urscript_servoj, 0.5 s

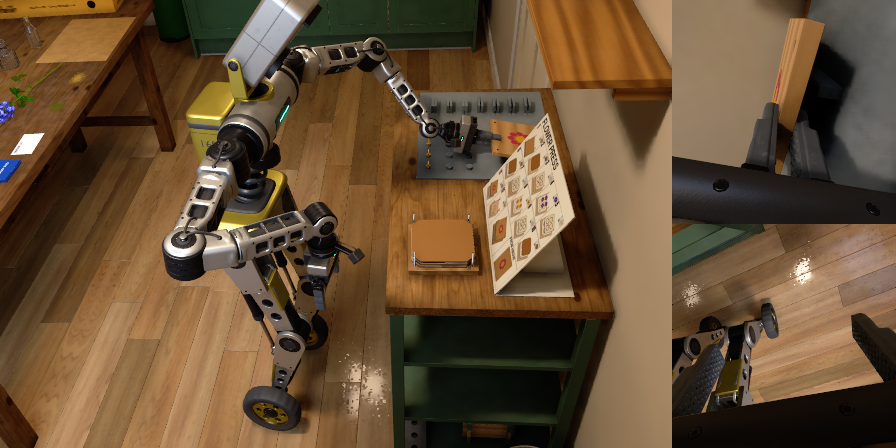R joints 90 89 -98 131 -95 84 -137, 300 -340 124, 0 0 -100, 0 -100 0, 110. L joints 74 52 -120 76 -38 -43 55, 632 399 62, 97 12 -20, -20 -3 -98, 12. Torso joints 463. Base. Camera 667 -1326 1253, -24 71 -67, 96 25 -8
servoj([1.5695, 1.5504, -1.7075, 2.2903, -1.6613, 1.4669, -2.3961]) # right
rq_move(0) # right
servoj([1.2915, 0.9151, -2.0978, 1.3233, -0.6698, -0.7528, 0.9582]) # left
rq_move(228) # left
set_torso([0.463])
set_base([0.000, 0.000, 0.0000])

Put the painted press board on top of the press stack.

servoj([1.5701, 1.5544, -1.7070, 2.2930, -1.6612, 1.4668, -2.3975]) # right
servoj([1.3592, 0.9650, -2.1082, 1.4145, -0.6143, -0.7483, 0.8810]) # left
rq_move(255) # left
set_base([0.000, 0.000, -0.0003])
